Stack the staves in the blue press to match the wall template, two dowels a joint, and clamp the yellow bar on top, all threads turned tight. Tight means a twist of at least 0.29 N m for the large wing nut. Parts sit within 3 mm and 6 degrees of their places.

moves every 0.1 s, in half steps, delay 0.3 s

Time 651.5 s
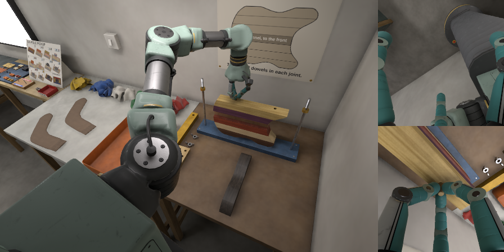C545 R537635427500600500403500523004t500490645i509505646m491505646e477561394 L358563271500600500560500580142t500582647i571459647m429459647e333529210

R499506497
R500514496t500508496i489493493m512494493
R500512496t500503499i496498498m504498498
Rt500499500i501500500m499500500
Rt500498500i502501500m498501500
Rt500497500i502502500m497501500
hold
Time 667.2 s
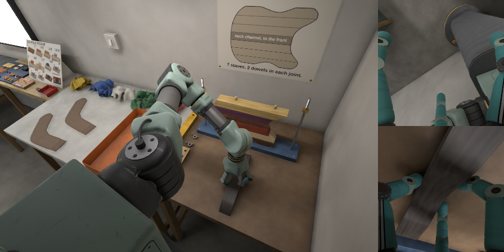C545 R528692364500600500411500545050t500462646i525518644m475518644e482590394 L358563271500600500560500580142t500582647i571459647m429459647e333529210

R501440498t500515496i496488497m504488497
R499406497500504500500
R500384500500508500500
R502378504500518500500i497488497m503488497
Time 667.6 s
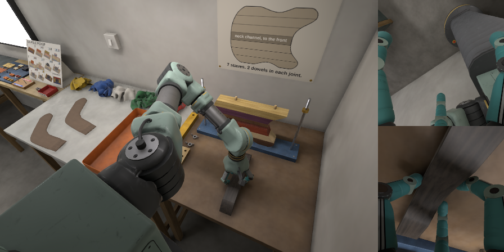C545 R528689364500600500411500545049t500461647i524517645m476517645e482589394 L358563271499600500560500580142t500582647i571459647m429459647e333529210

R505382508502528501500
R507390511502538501500e477424495
R510396514500542500500i498488498m502488498
R509400515500544500500
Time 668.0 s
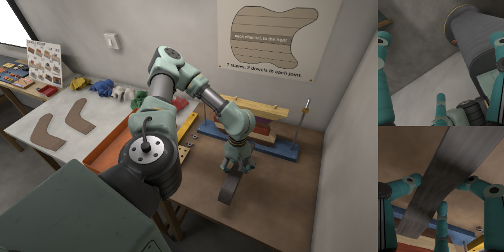C545 R528669365500600500414500552049t500461647i525516645m476516645e477576395 L358563271499600500560500580142t500582647i571459647m429459647e333529210

R509402512500544500500i499488498m501488498
R508402514500544500500
R508402514500542500500i490493496m510493496
R510404518500542500500
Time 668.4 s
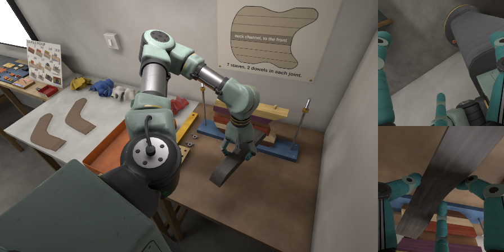C545 R529650368500600500432500573049t500460647i525516645m476516645e473563394 L358563271499600500560500580142t500582647i571459647m429459647e333529210

R513412520500544500500
R517426529500544500500i494491497m506490496
R521442539500544500500
R526460554500542500500
